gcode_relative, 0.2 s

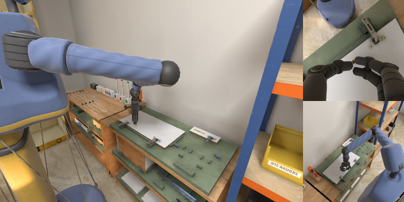R 606 -57 99, -2 7 -100, 48 88 5, 1, tips 0 -13 158, 15 11 160, -15 9 160. Base. Camera 133 -1008 751, 51 76 -40, 83 -56 -1

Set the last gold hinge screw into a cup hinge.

G91 G1 X-3.5 Y44.9 Z-1.6 A0.2 B0.0 C0.9 S0.3
